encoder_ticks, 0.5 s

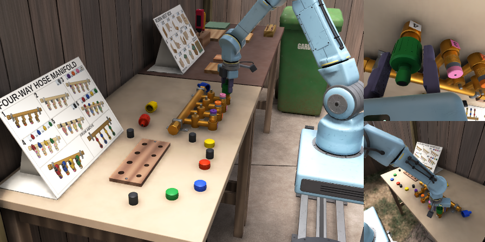R joints 30 28 7 114 -18 44 -69, 478 -187 72, 1 -1 -100, -63 78 -1, 47. Torso joints 493. Camera 204 1311 662, 27 -86 -44, -95 -30 0
2387,2370,2132,3340,1848,2550,1264,47,493

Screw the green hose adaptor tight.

2550,2390,2302,3334,1719,2572,614,47,494
